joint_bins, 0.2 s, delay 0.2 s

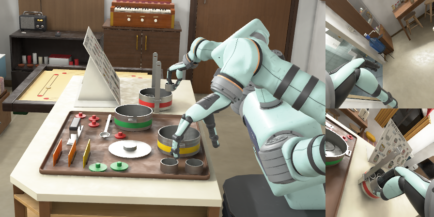R joints 113 147 -80 133 105 -81 75, 383 -511 116, 7 -5 -100, 81 -58 9, 0, tips 12 33 104, 19 45 105, 5 44 105. L joints 87 137 -28 116 144 -109 84, 386 429 267, 0 0 -100, -87 -50 0, 81, tips 13 10 103, 18 -89 104, 3 -90 105. Torso joints 83. Base. Camera 485 1281 640, -3 -94 -33, -100 2 5

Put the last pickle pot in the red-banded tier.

121 114 123 104 117 126 143 0 128 128 128 128 128 128 128 128 128 129 128 127 129 128 128 128 255 128 128 128 128 128 128 128 128 128 128 128 128 128
